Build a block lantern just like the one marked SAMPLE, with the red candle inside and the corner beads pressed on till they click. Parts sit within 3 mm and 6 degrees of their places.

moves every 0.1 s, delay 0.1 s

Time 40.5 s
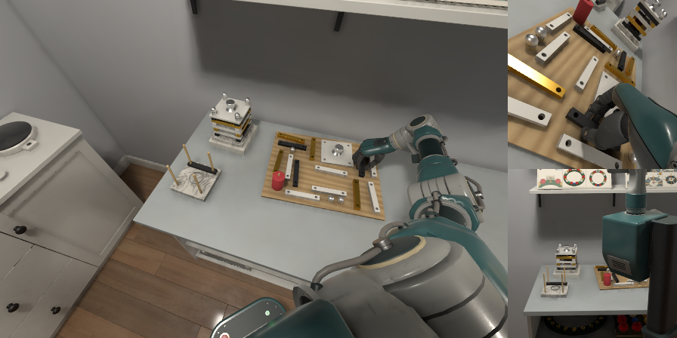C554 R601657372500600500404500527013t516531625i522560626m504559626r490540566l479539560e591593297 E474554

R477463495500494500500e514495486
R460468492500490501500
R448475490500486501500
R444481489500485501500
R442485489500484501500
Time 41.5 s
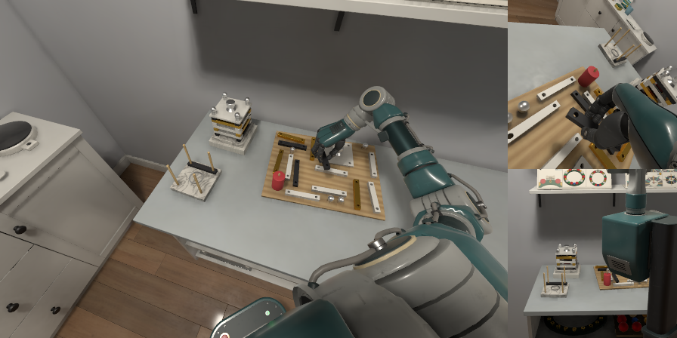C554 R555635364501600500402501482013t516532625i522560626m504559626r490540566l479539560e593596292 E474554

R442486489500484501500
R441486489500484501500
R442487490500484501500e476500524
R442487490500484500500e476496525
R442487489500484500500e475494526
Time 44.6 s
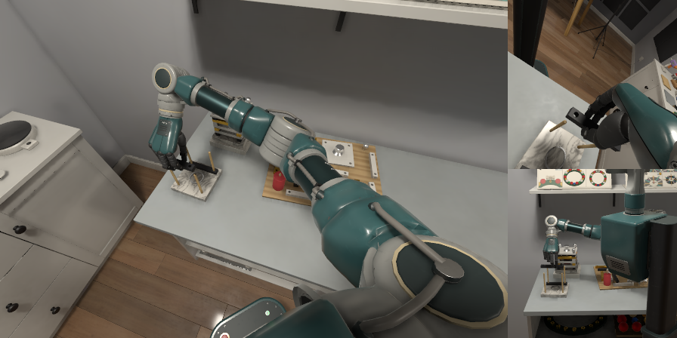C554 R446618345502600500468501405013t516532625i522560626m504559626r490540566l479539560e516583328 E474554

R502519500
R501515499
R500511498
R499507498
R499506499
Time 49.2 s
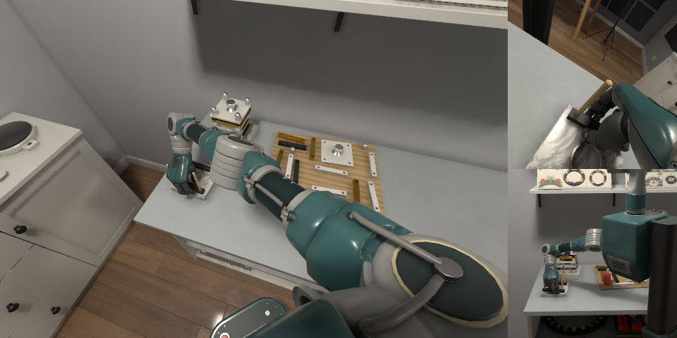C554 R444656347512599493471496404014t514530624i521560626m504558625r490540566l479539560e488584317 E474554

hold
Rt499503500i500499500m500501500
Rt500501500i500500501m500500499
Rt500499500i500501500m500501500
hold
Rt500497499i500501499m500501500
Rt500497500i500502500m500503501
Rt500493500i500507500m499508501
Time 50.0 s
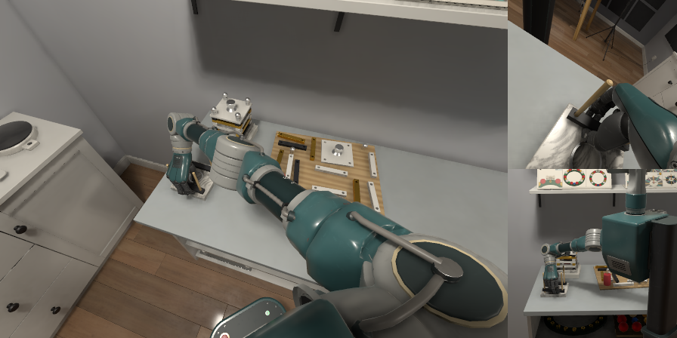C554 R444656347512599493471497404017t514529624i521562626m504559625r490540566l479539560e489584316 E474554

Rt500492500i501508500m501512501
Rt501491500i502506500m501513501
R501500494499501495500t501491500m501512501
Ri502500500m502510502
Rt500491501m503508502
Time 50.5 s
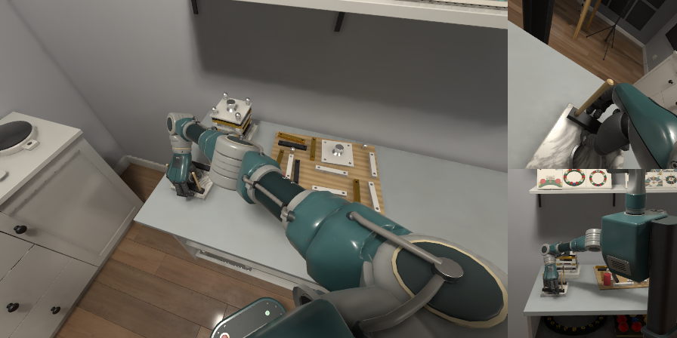C554 R444656347513599493470497404031t516525623i523569626m505572625r490540566l479539560e488584316 E474554

R502499495m501498500
R501490495t500491502m500494500
R501480495t499491502
R502472495t499493501m500497500
R501470495499500498500t499504500e515495510
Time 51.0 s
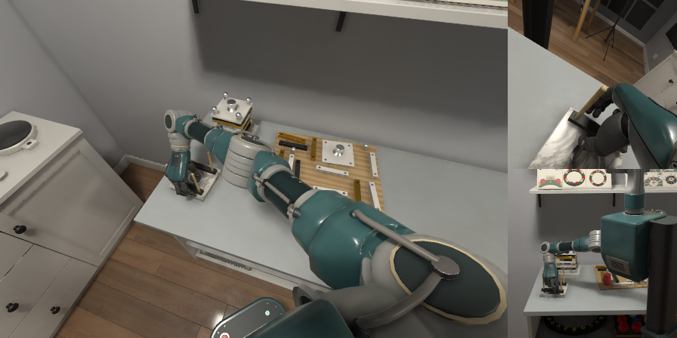C554 R445652346515599493470498405038t515516625i524569626m506570626r490540566l479539560e495587318 E474554

R501471496t500508499
R501472497
R500473498
R500473499t500502500e505489506
R500473499e506485508
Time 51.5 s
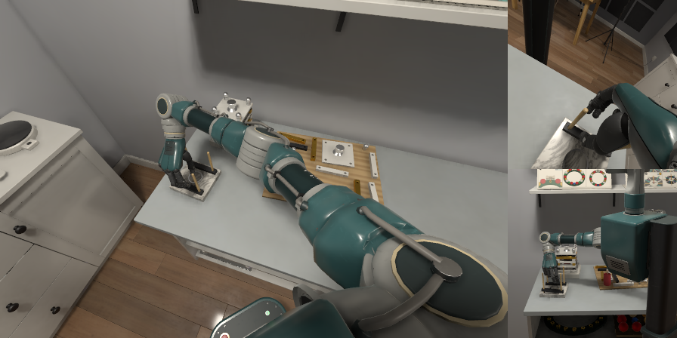C554 R446637346516598492471498404031t515523624i524569626m507570626r490540566l479539560e503585323 E474554

R501473499500500501500e508484510
R501475498501500504500e515487510
R502478498503500508500
R504483498505500512500
R505489498506501513500
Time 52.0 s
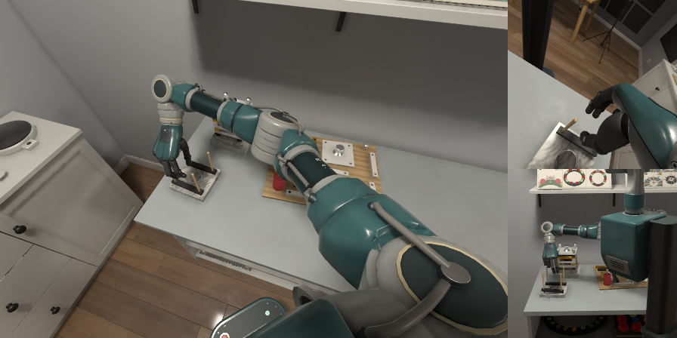C554 R446625345509600496471498404030t515524624i524569626m507570626r490540566l479539560e511579328 E474554

R503494499504501509500
hold
hold
hold
R499510498
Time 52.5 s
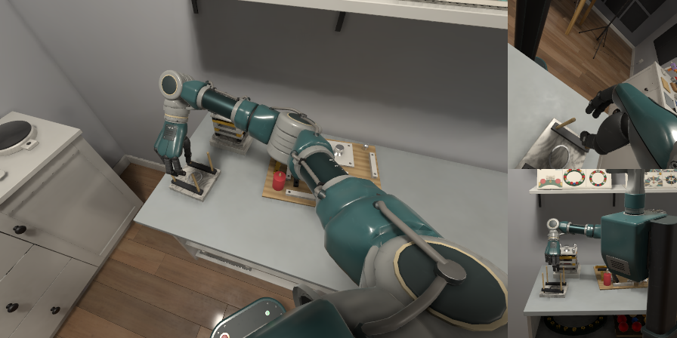C554 R447623346498600500470500405030t515524624i524569626m507570626r490540566l479539560e520581329 E474554

R499520498
R498527499
R497526499
R497526499500501499500
R498526499
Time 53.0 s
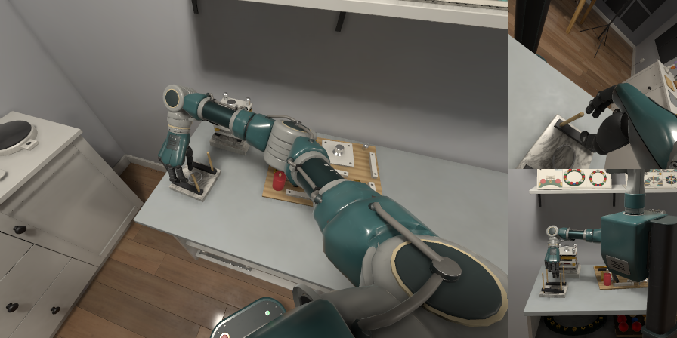C554 R446634346498600500470500405030t515524624i524569626m507570626r490540566l479539560e518585327 E474554

R498526499
R498525499
R497525499
R498525499
R498522499500501500500
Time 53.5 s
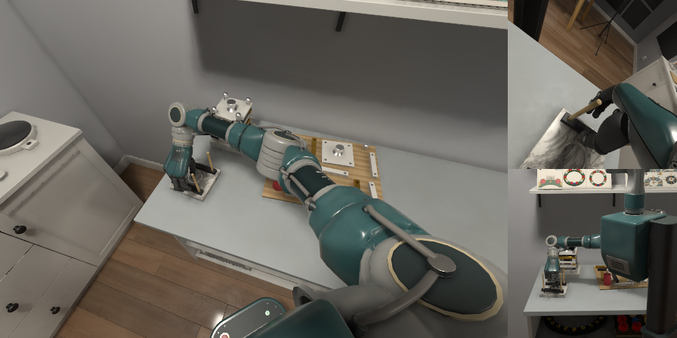C554 R444647346499600500469499405030t515524624i524569626m507570626r490540566l479539560e513589324 E474554

R499519499
R500511499
R500504498
hold
hold
Rt501510500i498493500m497490500
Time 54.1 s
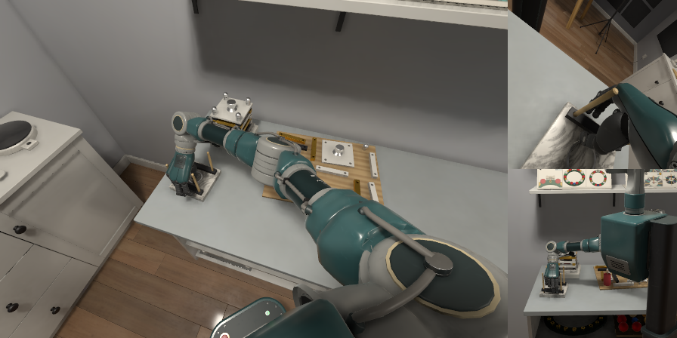C554 R444654347499600499468499405030t515524624i524569626m507570626r490540566l479539560e510591322 E474554

hold
Ri498492500m498490499
Ri499494499
Rt500505500i499492499m501495499
Rt500507499i499490498m501493498
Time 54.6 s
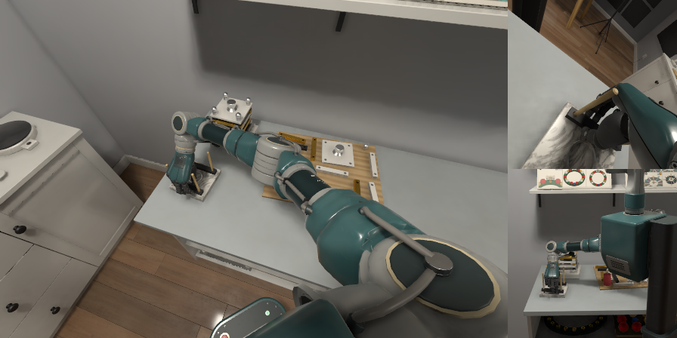C554 R444654347499600499468499405015t516531625i522562626m504561626r490540566l479539560e510591322 E474554

Rt500510498i499490498m501491497
Rt500512496i499487496m500490496
Rt500514495i499486495m500490496
Ri499487495m500490495
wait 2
R500499500500500498500
R499499501499500495500
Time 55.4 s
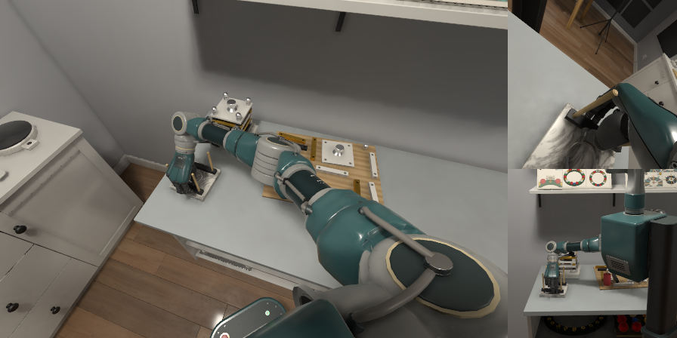C554 R444654346499600499468499405013t516530625i521559626m504558625r490540566l479539560e510592322 E474554

R498499501499500494500
R498499501499500494500
R499500501499500495500
R499501501500500496500
R499501500
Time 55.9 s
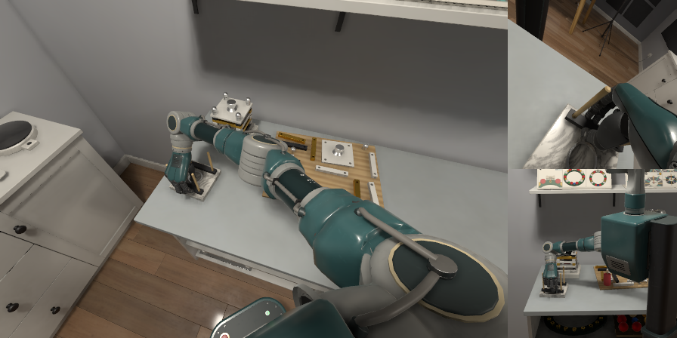C554 R444654347508600496469499405013t516530625i521559626m504558625r490540566l479539560e502588321 E474554

hold
hold
Rt499503499i500500499m500501500
Rt500501500i500499500m500501500
Rt500499500i499500500
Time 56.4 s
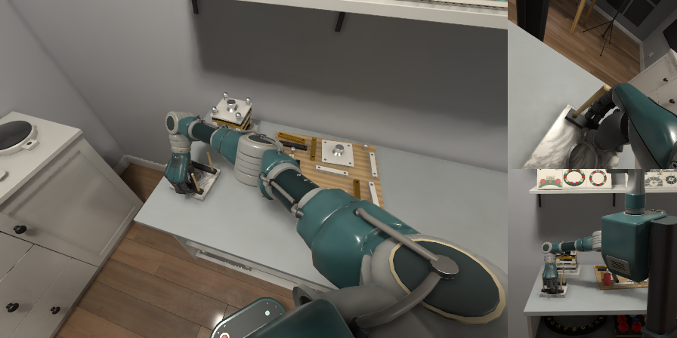C554 R443654347509600497469500405013t516530625i521559626m504558625r490540566l479539560e500588321 E474554

R500500499i500499500
Rt500498500i500500499m500500499
Rt500497500i500501500m500501500
Rt500495500i500506500m500506500
Ri501509499m501509499
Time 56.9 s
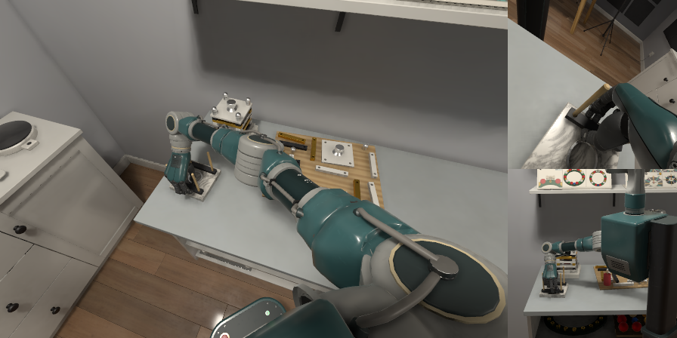C554 R443654347509600497469500405018t516528625i521562626m504561625r490540566l479539560e501588321 E474554

Ri502507499m502507500
Rt500500499i502502499
Ri502499500m501500500
Rm501499500
Rt499500500
hold
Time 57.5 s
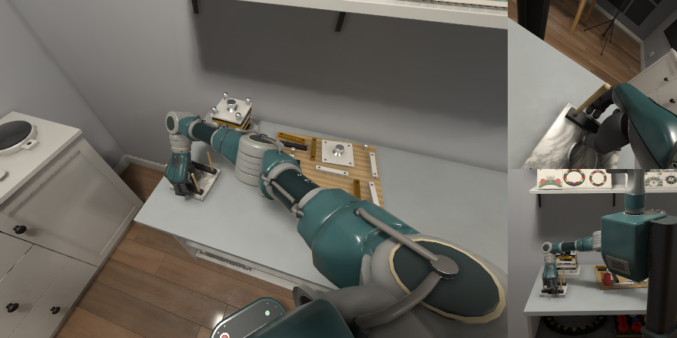C554 R443655347509600498469500405028t516525624i524568625m506568625r490540566l479539560e501588321 E474554

R500497498
R500485498
R499471498e509489509
R499455498
R500448498
R501444498499501500500
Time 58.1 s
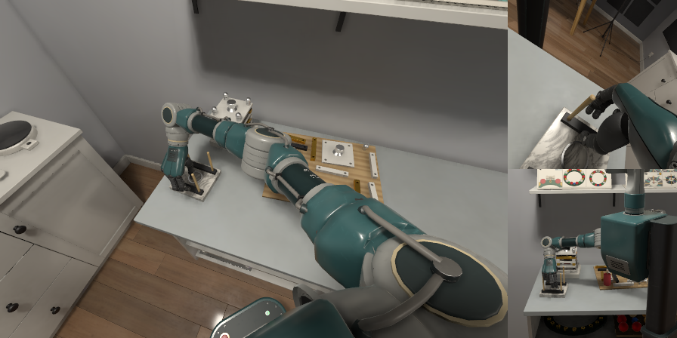C554 R443644347509600497469500405028t515525624i524568625m506568625r490540566l479539560e506585324 E474554

R503447499
R518459501499500501500
R534475503500499501500
R548492506500499502500e547502509
R553503507500499502500
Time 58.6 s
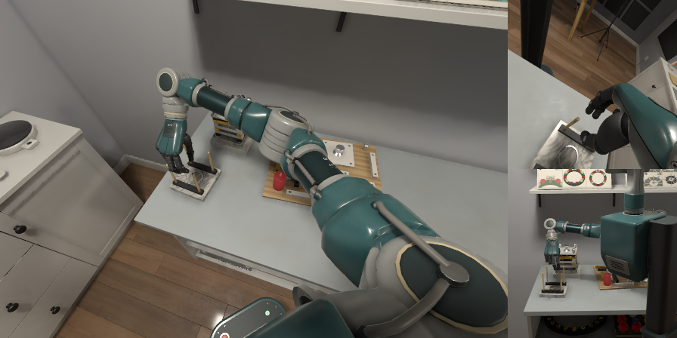C554 R451621348508600497469500405028t515525624i524568625m506568625r490540566l479539560e518580329 E474554

R555508507500499502500
R554508507501498502500
R554508507501498502500
R554508507500498502500
R554508507500499502500
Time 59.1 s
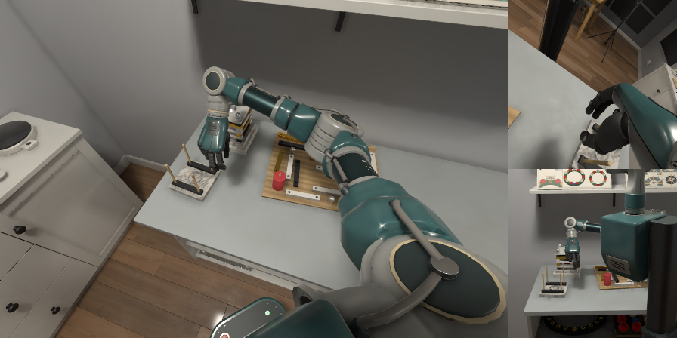C554 R478624352504600499471500404028t515525624i524568625m506568625r490540566l479539560e544583329 E474554

R554509507500499502500e541496491
R554510507501499501500
R554510507501499501500
R553510506500498501500
R553510507
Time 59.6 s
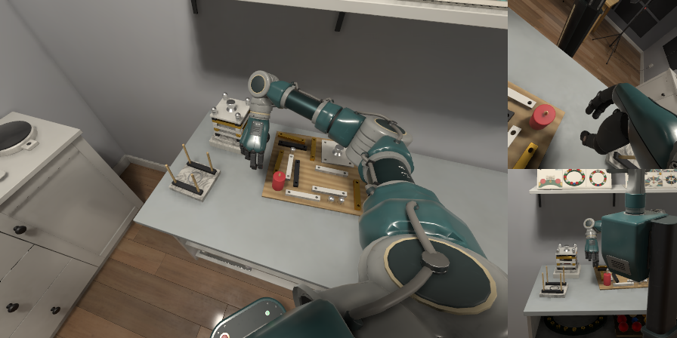C554 R506630356500600500473500404028t515525624i524568625m506568625r490540566l479539560e565581324 E474554

R553510507500499500500
R554511507500499500500
R554511507501498500500
R554512507
R553512507500498500500e514492493
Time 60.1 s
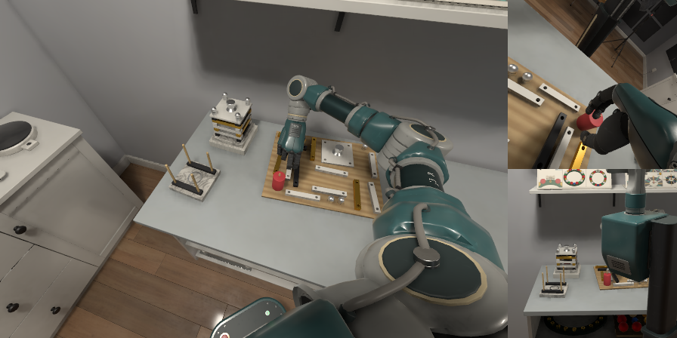C554 R533635360499600500476500403028t515525624i524568625m506568625r490540566l479539560e578579318 E474554

R553512506
R553511507500499499500
R553512506500499499500
R552512506500498499500
R549513506
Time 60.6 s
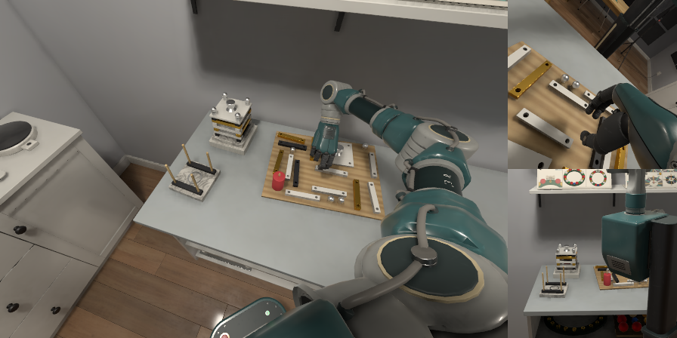C554 R561642365498600500478500403028t515525624i524568625m506568625r490540566l479539560e584576314 E474554

R534518504
R518521501501499499500
R505515499
hold
R499500498
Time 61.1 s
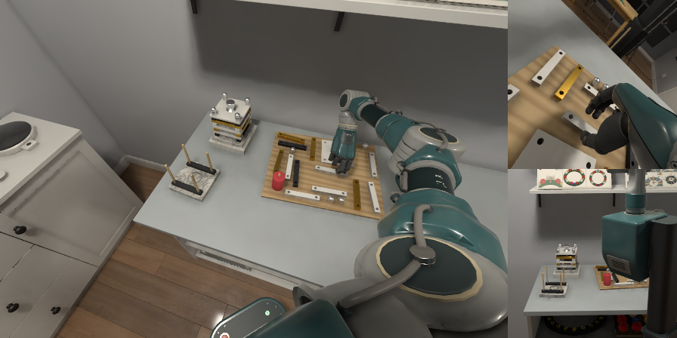C554 R576651367499600500479500402028t515525624i524568625m506568625r490540566l479539560e581579315 E474554

hold
R499501498
R499508497
R498515495
R498517495
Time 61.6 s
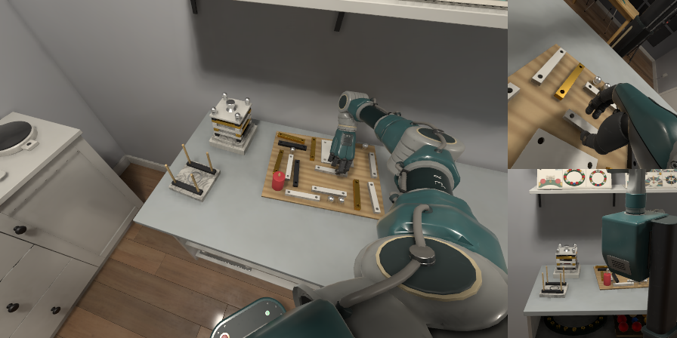C554 R576653367499600501479501402028t515525624i524568625m506568625r490540566l479539560e580580316 E474554

R498515497
R499508498
hold
hold
hold
hold
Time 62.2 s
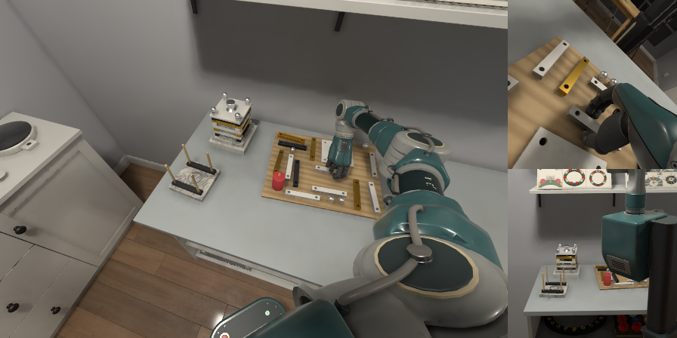C554 R576659366499600501479500402028t515525624i524568625m506568625r490540566l479539560e578583316 E474554

R499499498
R499499497
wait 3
Rt501509500i498493500m498491500
hold
Ri498493500m498492500
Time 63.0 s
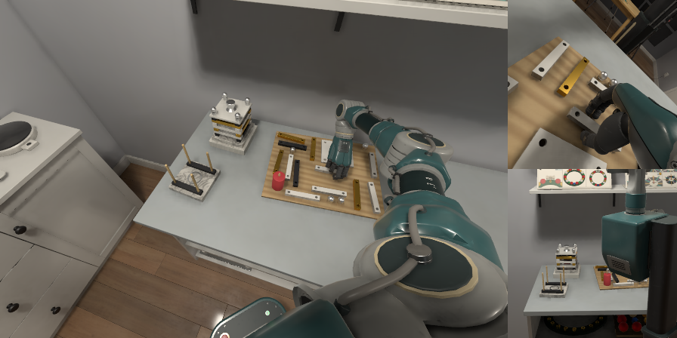C554 R576659366499600501479500402026t515526624i523567625m506567626r490540566l479539560e578583316 E474554

Ri499495500m499496500
Rt500505500i499492500m499495499
Rt500508499m500493498
Rt501512498i499490498m500492497
Rt501515496i499488496m501493496
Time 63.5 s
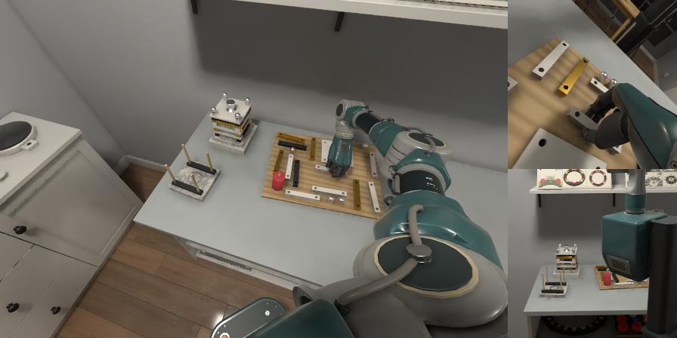C554 R576659366499600501479500402014t515530626i521560627m503559626r490540566l479539560e578583316 E474554

Rt501518494i499492497
Ri500496498m502494495
hold
R499499498
R499496498
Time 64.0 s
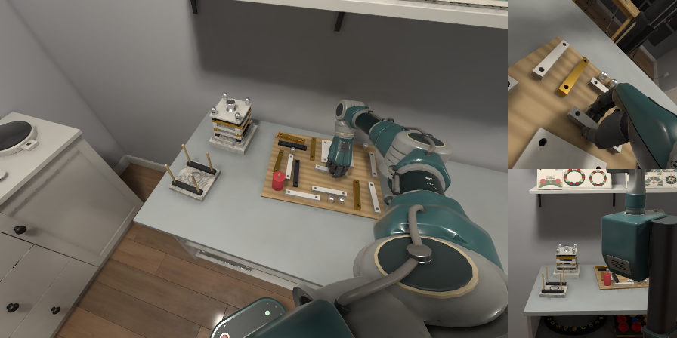C554 R576659366499600501479501402013t516532625i521561627m505560625r490540566l479539560e578583316 E474554

R497484498500501500500
R492471497500503500500
R478464495500508500500
R462466493500514500500e513487495
R451473492500519501500
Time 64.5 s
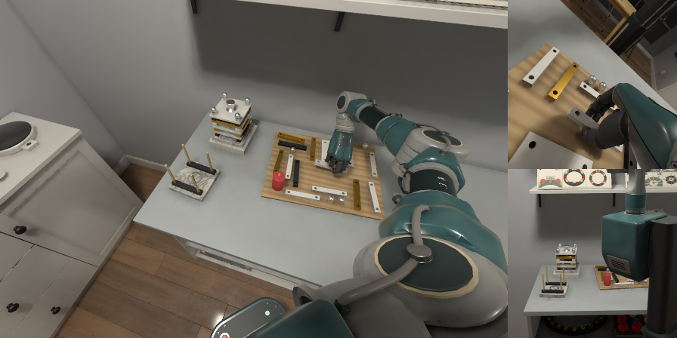C554 R572649365499600501475501403013t516533625i521562627m505560625r490540566l479539560e583579314 E474554

R448479492500520501500
R447483492500521501500
R446484492500521501500
R446483492500521501500
R446483492500521501500
